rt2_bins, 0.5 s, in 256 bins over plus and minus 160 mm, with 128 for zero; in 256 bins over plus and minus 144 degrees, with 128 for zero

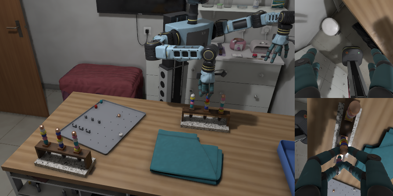R 524 -320 1041, -1 0 -100, 86 -51 -1, 10, tips 18 -13 129, 19 13 130, -19 5 127, -19 -5 128. L 562 185 1140, 0 0 -100, 0 -100 0, 112, tips 19 66 131, 19 -66 131, -19 -66 131, -19 66 131. Base. Camera 1245 -1132 1657, -72 47 -52, 55 84 0

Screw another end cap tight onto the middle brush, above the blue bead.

0 125 130 128 128 128 117 255 128 128 128 128 128 128 128 128 128 128 128 128 128 128 128 128 128 128 0 128 128 128 128 128 128 128 128 128 128 128 128 128 128 128
